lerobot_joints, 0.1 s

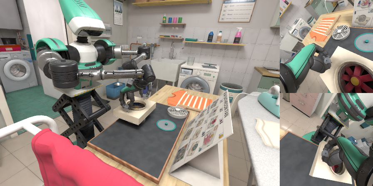R joints 93 26 -87 74 118 -110 -119, 458 -99 158, -1 0 -100, -99 13 1, 18, tips 15 30 124, 23 63 125, 6 63 125, -10 43 56, -22 42 51. L joints 102 29 -99 111 68 -112 141, 456 105 151, 0 0 -100, -46 -89 0, 17, tips 15 -30 124, 24 -61 125, 6 -63 125, -10 -43 55, -22 -42 51. Torso joints 236. Base. Camera 813 -636 498, -43 82 -38, 87 48 5
{"right_j1.pos": 93.4, "right_j2.pos": 25.9, "right_j3.pos": -87.1, "right_j4.pos": 73.8, "right_j5.pos": 118.5, "right_j6.pos": -110.1, "right_j7.pos": -118.6, "right_grip.pos": 18, "right_thumb_x.pos": 15.4, "right_thumb_y.pos": 30.1, "right_thumb_z.pos": 123.7, "right_index_x.pos": 23.2, "right_index_y.pos": 62.6, "right_index_z.pos": 124.9, "right_middle_x.pos": 6.2, "right_middle_y.pos": 62.7, "right_middle_z.pos": 125.3, "right_ring_x.pos": -9.8, "right_ring_y.pos": 42.8, "right_ring_z.pos": 55.9, "right_little_x.pos": -22.0, "right_little_y.pos": 41.9, "right_little_z.pos": 50.6, "left_j1.pos": 101.6, "left_j2.pos": 29.0, "left_j3.pos": -98.6, "left_j4.pos": 111.2, "left_j5.pos": 68.2, "left_j6.pos": -112.4, "left_j7.pos": 141.1, "left_grip.pos": 18, "left_thumb_x.pos": 15.0, "left_thumb_y.pos": -29.7, "left_thumb_z.pos": 123.9, "left_index_x.pos": 24.1, "left_index_y.pos": -60.8, "left_index_z.pos": 125.1, "left_middle_x.pos": 6.0, "left_middle_y.pos": -62.9, "left_middle_z.pos": 125.2, "left_ring_x.pos": -10.0, "left_ring_y.pos": -43.2, "left_ring_z.pos": 55.5, "left_little_x.pos": -21.9, "left_little_y.pos": -41.9, "left_little_z.pos": 50.9, "t1.pos": 236.0, "forward.pos": 0.0, "left.pos": 0.0, "turn_left.pos": 0.0}

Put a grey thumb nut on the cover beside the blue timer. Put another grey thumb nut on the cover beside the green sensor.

{"right_j1.pos": 95.4, "right_j2.pos": 24.0, "right_j3.pos": -91.1, "right_j4.pos": 73.4, "right_j5.pos": 119.2, "right_j6.pos": -110.1, "right_j7.pos": -123.6, "right_grip.pos": 2, "right_thumb_x.pos": 17.4, "right_thumb_y.pos": 53.1, "right_thumb_z.pos": 115.7, "right_index_x.pos": 21.9, "right_index_y.pos": 50.7, "right_index_z.pos": 121.1, "right_middle_x.pos": 5.2, "right_middle_y.pos": 50.7, "right_middle_z.pos": 120.3, "right_ring_x.pos": -9.9, "right_ring_y.pos": 43.0, "right_ring_z.pos": 55.8, "right_little_x.pos": -21.6, "right_little_y.pos": 41.9, "right_little_z.pos": 50.5, "left_j1.pos": 101.7, "left_j2.pos": 28.9, "left_j3.pos": -98.5, "left_j4.pos": 111.2, "left_j5.pos": 68.3, "left_j6.pos": -112.6, "left_j7.pos": 141.2, "left_grip.pos": 2, "left_thumb_x.pos": 16.9, "left_thumb_y.pos": -50.2, "left_thumb_z.pos": 117.0, "left_index_x.pos": 22.4, "left_index_y.pos": -51.9, "left_index_z.pos": 122.0, "left_middle_x.pos": 5.5, "left_middle_y.pos": -51.1, "left_middle_z.pos": 120.4, "left_ring_x.pos": -9.9, "left_ring_y.pos": -42.8, "left_ring_z.pos": 55.6, "left_little_x.pos": -21.5, "left_little_y.pos": -41.8, "left_little_z.pos": 51.3, "t1.pos": 235.4, "forward.pos": 0.0, "left.pos": 0.0, "turn_left.pos": 0.0}
